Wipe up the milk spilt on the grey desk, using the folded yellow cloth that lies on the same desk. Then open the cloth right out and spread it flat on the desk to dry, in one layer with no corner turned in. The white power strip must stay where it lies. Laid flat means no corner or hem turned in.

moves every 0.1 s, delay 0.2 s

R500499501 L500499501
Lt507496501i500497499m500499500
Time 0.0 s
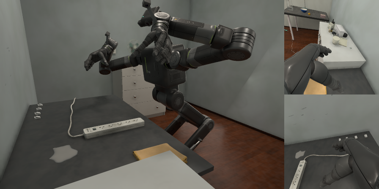C516 R435521495521565427403508479096t515488623i521606624m504606625r487607622l472604602e424535594 L503502380439565454442503581096t515512623i521394624m504394625r487393622l472396602e591494409

Lt537474501i501491496m500491499r500496499
Lt557443487i503475486m500478495r499487495l497496497
Lt549419467i505470479m500461483r497472485l494491493
Lt509413453i504473478m500465479r496470480l490484486
Lt485440464r496480484l491484485
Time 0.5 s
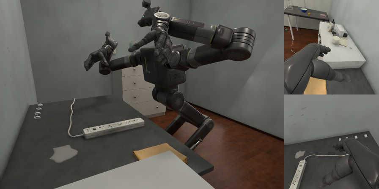C516 R435521494521565427403508479096t515488623i521606624m504606625r487607622l472604602e424535594 L503502380439565454442503581073t575459611i524373613m504369619r486378616l469393601e591494409

Lm501492491r498490491l494490489
L500498502t489491495i501495494r499495495l497495494
Lt492496499i501496496l498497496
Rm500498500 Lm500499500l499497497
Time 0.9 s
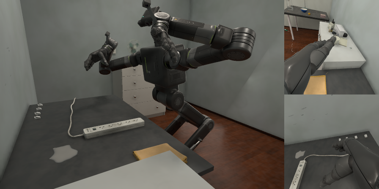C516 R435521494521565427403508479096t515488623i521606624m504606625r487607622l472604602e424535594 L503502380439565454442503581030t560399576i526360602m505347602r483356599l461380589e591494409

Ri498500500m500481499r500489501l500498501 Li501497496
Ri496500500m500456485r500458494l502476507 Lt499499499i500497496l500498497
Ri495500500m502445462r502437467l506446496 Li500499499
Rm502460457r503450448l507440468 Ll500500499
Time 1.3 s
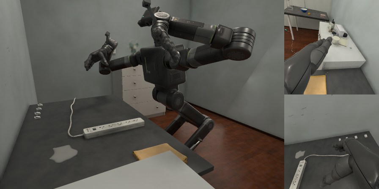C516 R435521495521565427403508479096t515488623i520606624m504593625r487599622l472602603e424535594 L503502380439565454442503581030t555397576i527357597m505346602r482355597l460378586e591493409

Ri498500500m502483470l505463455
Rr501497480l501490465 Li500499499
Rm500499494l500500486
Rm500500495r500501495l500501494
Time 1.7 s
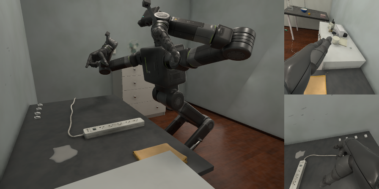C516 R435521495521565427403508479071t515488623i516605624m506544580r490539572l479538570e424535594 L503502380439565454442503581030t555396575i527356597m505346602r482355597l460377585e591493409

L500500501
Rr500500498 L500503499499500499500
Rr500500499 L500509497499500496500
L500516494499501494500e500504499
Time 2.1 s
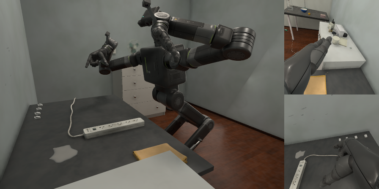C516 R435521495521565427403508479072t515488623i515606624m506543574r490540567l478539560e424535594 L503502380439565454442503581031t555396575i527355595m505346602r482355597l460377585e591494409

L500524492498502491500e500505499
L500532491498502489500e500507498
L501538491498503486500e499506498
L502544491498504484500e499509497
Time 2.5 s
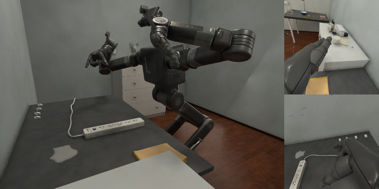C516 R435521495521565427403508479072t515488623i515606624m506543574r490540566l479539560e424535594 L503512376446570454444512582031t555396575i527355595m505346602r482355597l460377585e591496408

L504549492497506482500e500509498
L506554495497507481500e500513497
L507555499498508481500e500513497
L508557502499509480500e499511497
